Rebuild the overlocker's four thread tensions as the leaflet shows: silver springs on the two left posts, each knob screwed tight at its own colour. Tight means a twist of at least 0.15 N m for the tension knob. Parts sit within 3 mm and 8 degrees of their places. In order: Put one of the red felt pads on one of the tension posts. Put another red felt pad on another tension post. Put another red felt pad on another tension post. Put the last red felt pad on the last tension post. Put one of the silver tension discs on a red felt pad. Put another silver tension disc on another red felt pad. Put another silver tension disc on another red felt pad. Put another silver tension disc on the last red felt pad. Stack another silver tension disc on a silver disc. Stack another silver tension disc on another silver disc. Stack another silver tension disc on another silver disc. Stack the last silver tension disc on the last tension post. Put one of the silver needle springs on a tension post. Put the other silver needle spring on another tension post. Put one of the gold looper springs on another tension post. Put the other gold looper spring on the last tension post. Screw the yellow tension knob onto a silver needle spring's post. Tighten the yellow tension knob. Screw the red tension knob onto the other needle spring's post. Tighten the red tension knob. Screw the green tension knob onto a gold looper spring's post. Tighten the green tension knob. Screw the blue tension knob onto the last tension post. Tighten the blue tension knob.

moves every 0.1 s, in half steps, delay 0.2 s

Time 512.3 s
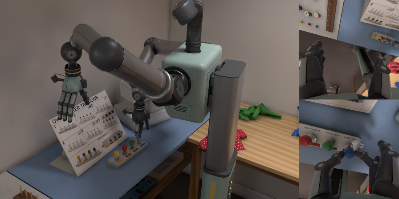C525 R491740650500600500530500595021t500480645i523578645m500519646r477579645e508637714 L431652553500600501540499592126t500576645i523426647m500426647r477426647e471576490

R503504501
R503504501
R503504501
R503504501
R502504499
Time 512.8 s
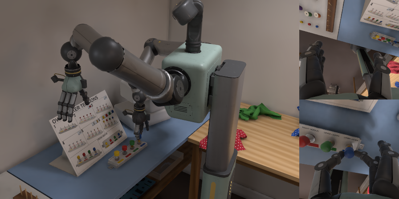C525 R491741650500600500530500595021t500480645i523578645m500519646r477579645e508638714 L431652553500600501540499592126t500576645i523426647m500426647r477426647e471576490

hold
R501502502
R501502502
R503498501
hold
hold
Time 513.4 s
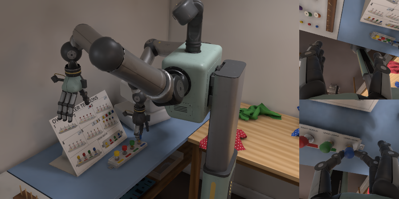C525 R491742650500600500530500595021t500480645i523578645m500519646r477579645e509639713 L431652553500600501540499592126t500576645i523426647m500426647r477426647e471576490

hold
hold
hold
R500500500500508500500
R500500500500546500500t500511496m500483494
R500498500500588500500t500512496m500481493
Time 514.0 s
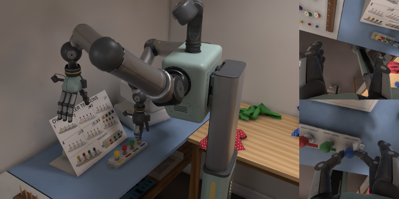C525 R491742650500600500531500595021t500480645i523578645m500519646r477579645e509639713 L431652553500600501540499592126t500576645i523426647m500426647r477426647e471576491

R500500500500606500500r500499500
R500500500500610500500e497498499
R500498500500610500500e491486495
R500498500500608500500
R501500502498610501500
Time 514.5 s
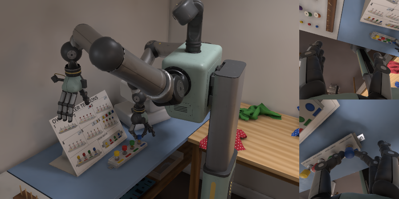C525 R491742650500600500596500529020t500481644i523578645m500519646r477577645e509640713 L431652553500600501540499592126t500576645i523426647m500426647r477426647e471576491

R501500502498610501500e503500501
R501500502500610500500e492484497
R501500502500612500500
R501500502500608500500
R501500502500610500500e500502500
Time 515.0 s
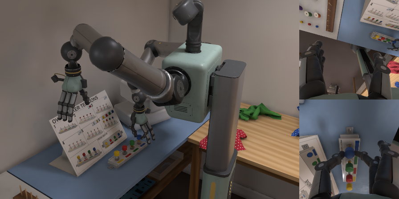C525 R491742650500600500580500440020t500481644i523578645m500519646r477577645e509640713 L431652553500600501540499592126t500576645i523426647m500426647r477426647e471576491

R501500502500612500500e496490500
R501498502498610501500
R501500502498608501500e508510503
R501500502500610500500e495490498
R501500502500612500500e495490498
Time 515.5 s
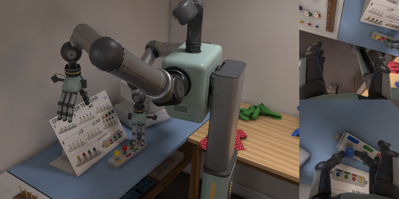C525 R491742650500600500488500401020t500481644i523578645m500519646r477577645e510641714 L431652553500600501540499592126t500576645i523426647m500426647r477426647e471576491

R501500502500612500500
R503498501500610500500e506512504
R503500501500610500500
R503500501500610500500e501502502
R503498501498602501500e498488501
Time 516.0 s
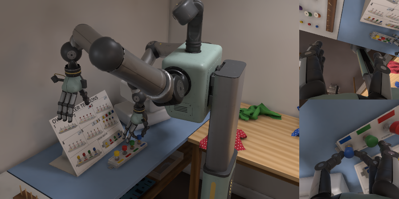C525 R491742650500600500404500470020t500480645i523578645m500518646r477578645e511643714 L431653553500600501540499592126t500576645i523426647m500426647r477426647e471576491

R503500501500564500500
R503500501500522500500
hold
hold
R501498502500498500500t500506498m500491497
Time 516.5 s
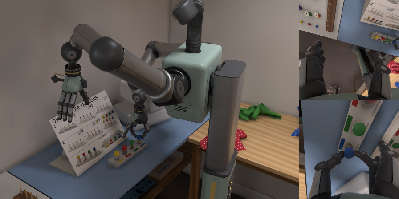C525 R491742650500600500402500519020t500480645i523578645m500518646r477578645e510642714 L431652553500600501540499592126t500576645i523426647m500426647r477426647e471576491

R501498502500494500500t500499500m500499500
R501500502500486500500m500501500
R503500501500470500500
R502500499500436500500t500500499m500501500e491486495
R502498499501402502500t500499500m500501500
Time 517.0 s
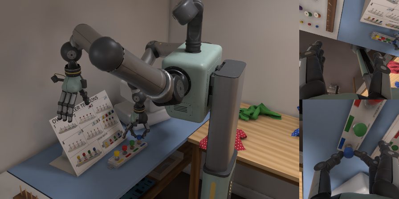C525 R491743650500600500401500511023t500478645i523578645m500519646r477578645e510642714 L431652553500600501540499592126t500576645i523426647m500426647r477426647e471576491

R501498497501386502500t500497500m500504500
R502498499500382500500t500497500e490482493
R502498499500382500500t500498500i500503499r500503499
R504500500500384500500i500504498r500505498
R503500501500384500500i500511494r500512494e489480490
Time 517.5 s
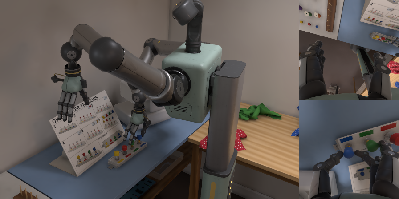C525 R491742650500600500433500425030t500475645i523579645m500523646r477578645e508637713 L431653553500600501540499592126t500576645i523426647m500426647r477426647e471576490

R503498501503384501500i500514492r500514492
R502498499501382502500i500513491r500513491
R502498499500384500500i500511492r500511492e490476492
R501498502500384500500i500509493r500509493
R501500502500384500500i500507494m500501500r500507494
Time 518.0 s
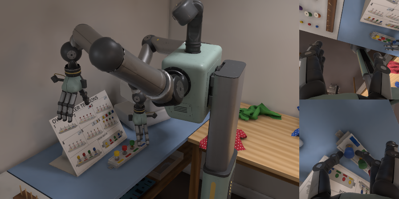C525 R491742650500600500548500412031t500475645i523595635m500523646r477595635e505631711 L431652553500600501540499592126t500576645i523426647m500426647r477426647e471576491

R503500501500386500500e489480490
R503498501501384502500
R503498501501384502500e497494497
R502498499500382500500i500501499e497500499
R503500501500384500500r500501500
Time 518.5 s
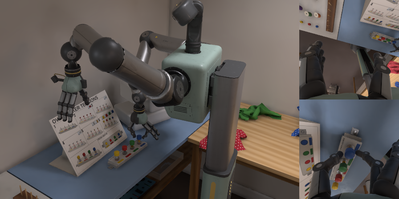C525 R491742650500600500600500492031t500475645i523602630m500524646r477602629e502626708 L431653553500600501540499592126t500576645i523426647m500426647r477426647e471577491

R503500501501384502500e501504502
R503498501501384502500
R503498501500382500500
R503498501500382500500e502504504
R503500501501384502500
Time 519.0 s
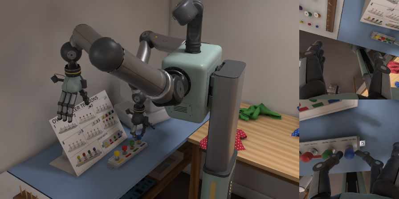C525 R491742650500600500542500591032t500475645i523602629m500524646r477603629e502625708 L431652553500600501540499592126t500576645i523426647m500426647r477426647e471576491

R503500501501384502500e497498497
R503498501502382499500e501508502
R503498501502382499500
R503500501500390500500
R502498499498434501500
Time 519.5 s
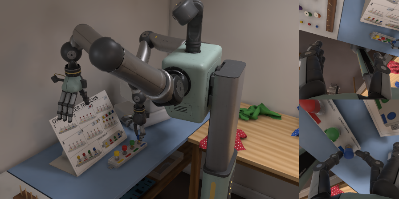C525 R491743650500600501447500585032t500475645i523602629m500524646r477603629e502626708 L431653553500600501540499592126t500576645i523426647m500426647r477426647e471576491

R503498501500478500500
hold
hold
Rt500502500m500499500
Rt500505500m500495500
hold
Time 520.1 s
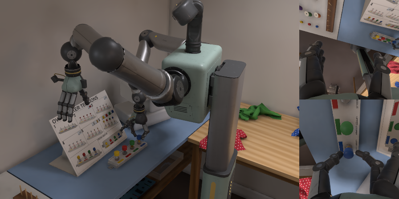C525 R491742650500600500417500556032t500475645i523602629m500524646r477603629e502625707 L431652553500600501540499592126t500576645i523426647m500426647r477426647e471576491

Rt500501500m500495500
Rt500499500m500495500
Rm500495500
Rt500506498i500499501m500494498r500499501
Rt500512496i500497503m500488495r500496503
R504500498500508500500t500516494i500494505m500483492r500494505
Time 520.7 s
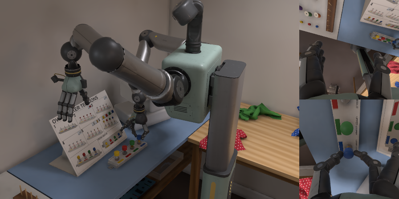C525 R491742650500600500418500557024t500476645i523602629m500518647r477603629e502625707 L431653553500600501540499592126t500576645i523426647m500426647r477426647e471576491

R503500501500546500500t500515495i500494505r500494505
R503498501498588501500i500494505m500482493r500494505
R503498501498606501500i500494505r500494505
R503498501500610500500i500493505r500493505
R503498501500612500500i500493504r500494504e507516506
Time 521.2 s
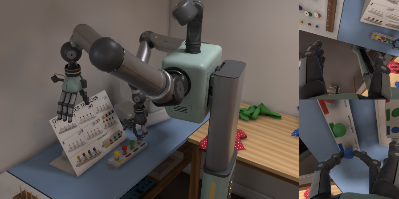C525 R491743650500600500441500581021t500479644i523596634m500517646r477596635e503627709 L431653553500600501540499592126t500576645i523426647m500426647r477426647e471576491

R503498501500612500500i500493504
R502498499500610500500i500493504r500496503
R502498499500610500500i500493504r500496503
R502498499498612501500i500493504r500497502e509516505
R503498501498610501500t500512496i500494503r500501499
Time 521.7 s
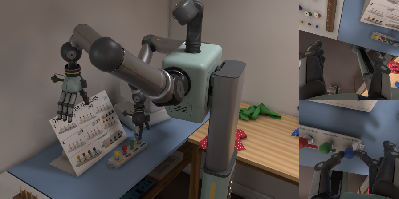C525 R491743650500600500541500591021t500479644i523586641m500518646r477589640e505633711 L431653553500600501540499592126t500576645i523426647m500426647r477426647e471576490

R502498499500610500500
R502500499500610500500
R502498499500612500500
R502498499500612500500e506514504
R502500499500610500500
